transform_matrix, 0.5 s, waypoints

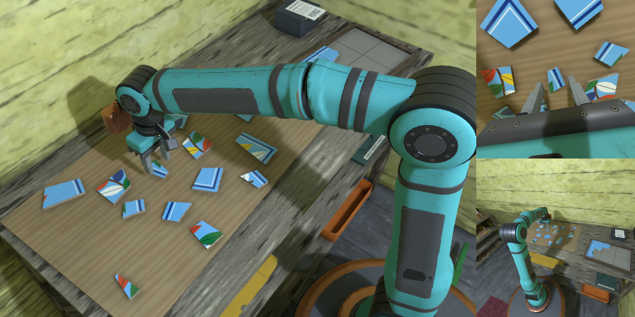R 671 230 53, 0 0 -100, -17 98 0, 47. Camera 51 563 856, 47 -46 -76, -70 -72 0
matrix: -0.985 -0.174 0.004 0.671 -0.174 0.985 0.000 0.230 -0.004 -0.001 -1.000 0.053; gripper: 0.047

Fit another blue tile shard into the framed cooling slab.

matrix: -0.985 -0.174 0.004 0.671 -0.174 0.985 0.000 0.227 -0.004 -0.001 -1.000 0.026
